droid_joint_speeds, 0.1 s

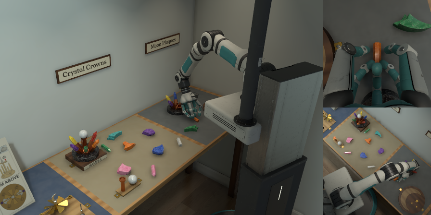R joints 2 71 72 -3 67 -39, 558 -25 822, -50 -3 -87, 66 63 -40, 34, tips 0 -41 147, 38 -12 147, 9 10 145, 12 -17 103, -12 -6 145. Torso joints 798. Camera -797 1010 1776, 76 -45 -47, -51 -86 1

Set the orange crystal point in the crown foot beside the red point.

[0.00, -0.14, 0.09, 0.00, 0.05, -0.01, 0.88, 0.000, 0.000, 0.000, 0.000, 0.000, 0.000, 0.000, 0.000, 0.000, 0.000, 0.000, 0.000, 0.000, 0.000, 0.000, 0.001]
